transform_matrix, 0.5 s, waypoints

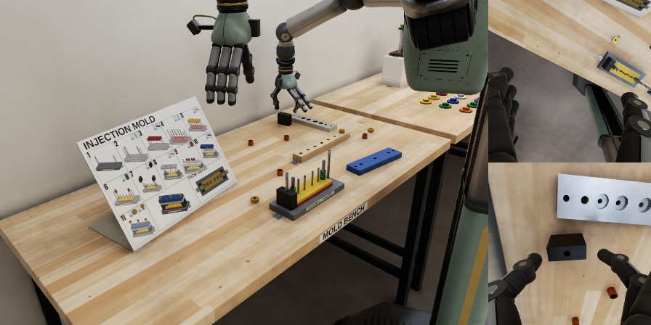R 590 -481 74, -2 1 -100, -97 23 2, 69, tips 0 -44 145, 23 102 129, 0 43 147, -23 103 129. L 438 348 413, 0 0 -100, 0 -100 0, 126, tips 0 76 145, 23 -74 147, 0 -74 147, -23 -74 147. Base. Camera 92 1113 655, 36 -82 -45, -92 -38 -4
right matrix: -0.233 -0.972 -0.021 0.590 -0.972 0.233 0.015 -0.481 -0.009 0.024 -1.000 0.074; gripper: 0.069; thumb: 0.000 -0.044 0.145; index: 0.023 0.102 0.129; middle: 0.000 0.043 0.147; ring: -0.023 0.103 0.129
left matrix: 1.000 0.001 -0.002 0.438 0.001 -1.000 0.000 0.348 -0.002 0.000 -1.000 0.413; gripper: 0.126; thumb: 0.000 0.076 0.145; index: 0.023 -0.074 0.147; middle: 0.000 -0.074 0.147; ring: -0.023 -0.074 0.147
base: 0.000 0.000 0.000

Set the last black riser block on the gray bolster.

right matrix: -0.248 -0.969 -0.017 0.593 -0.969 0.248 0.009 -0.477 -0.005 0.018 -1.000 0.056; gripper: 0.070; thumb: 0.000 -0.045 0.145; index: 0.023 0.102 0.130; ring: -0.023 0.102 0.129
left matrix: 1.000 0.001 -0.002 0.438 0.001 -1.000 0.001 0.349 -0.002 -0.001 -1.000 0.413
